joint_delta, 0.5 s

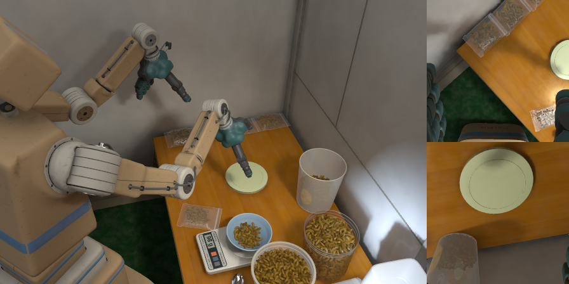R joints 50 11 65 -8 -85 -27, 750 -292 181, 35 -29 -89, 79 60 12, 156, tips 0 -112 170, 43 108 174, 14 108 174, -14 108 174, -43 108 174. L joints 69 0 72 7 -114 117, 708 44 368, 21 -5 -98, 8 -99 6, 156, tips 0 97 180, 43 -93 183, 14 -93 183, -14 -93 183, -43 -93 183. Torso joints 243. Camera -332 -806 1299, 64 39 -67, 51 -86 -1

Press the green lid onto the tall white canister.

R506508553502471499500t500501500i500499500m500499500r500499500l500499500 L505502504504494502500 T450
